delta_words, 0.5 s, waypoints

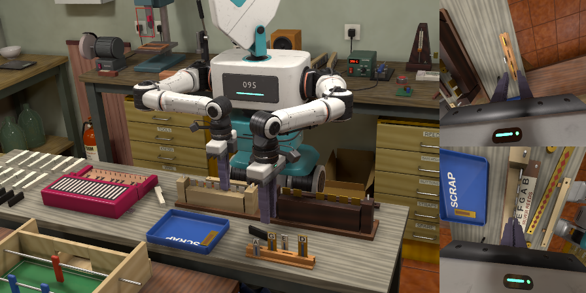R -45 817 1514, 0 100 0, 41 0 91, 2. L 70 772 1243, -1 100 -2, -53 -2 -85, 24. Base. Camera 906, -3 41 91, 100 8 0

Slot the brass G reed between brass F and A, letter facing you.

R left 1 up 1 tipaway 0 close 2 L right 8 near 4 tipaway 1 ccw 7 tipright 1 B500500500
